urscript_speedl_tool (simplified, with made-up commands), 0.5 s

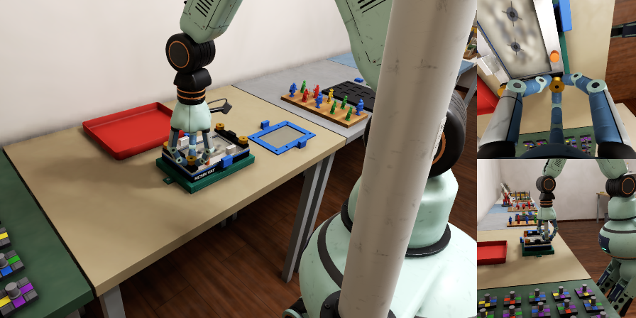R -79 428 637, 0 100 -1, 3 -1 -100, 20, tips 0 -17 147, 16 9 146, -15 9 146. Base. Camera 509, 4 55 83, 100 -8 0

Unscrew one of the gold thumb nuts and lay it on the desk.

speedl(in_tool([0.000, 0.000, -0.006, 0.00, 0.00, -0.01]), a=5)
rq_move(246)
set_thumb([0.000, 0.000, 0.000])
set_index([0.000, 0.000, 0.000])
set_middle([-0.001, -0.002, 0.000])
set_base([0.000, 0.000, 0.000])
